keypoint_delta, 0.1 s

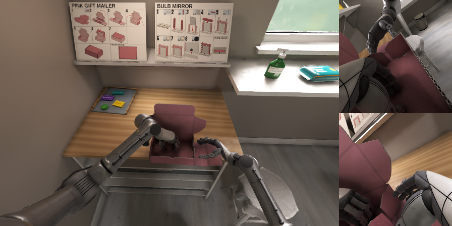R 163 683 418, -93 36 7, 7 0 100, 71, tips 12 10 135, 25 96 136, 6 99 135, -11 103 131. L -5 714 440, 1 100 0, -100 1 -5, 29, tips 16 -32 132, 25 -78 135, 6 -76 134, -11 -81 132. Base. Head 2 45. Camera 1492, 0 70 71, 100 0 0

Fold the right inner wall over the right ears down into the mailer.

R536488465499501492500501507t499492499i500504499m500500500r500498500 L498510500501499500492500499t499504501i500502500m500498500r500501500 B500500500
